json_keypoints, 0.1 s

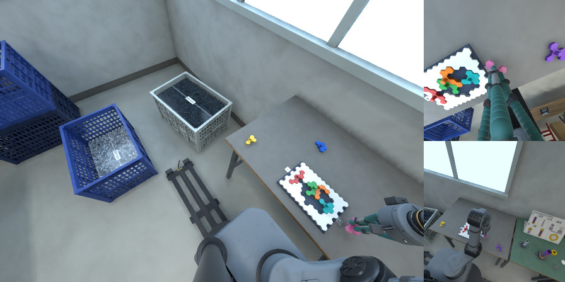R 420 -96 865, 0 0 -100, 23 -97 0, 12. Base. Camera -20 222 1504, 30 40 -86, 80 -60 0
{"arm": {"points": [419.6, -95.8, 984.8, 416.5, -80.1, 864.8, 423.8, -111.2, 864.8]}, "base": [0.0, 0.0, 0.000]}

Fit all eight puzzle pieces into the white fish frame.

{"arm": {"points": [412.3, -74.1, 998.8, 407.9, -65.0, 878.8, 417.6, -82.7, 878.8]}, "base": [0.0, -0.1, 0.000]}
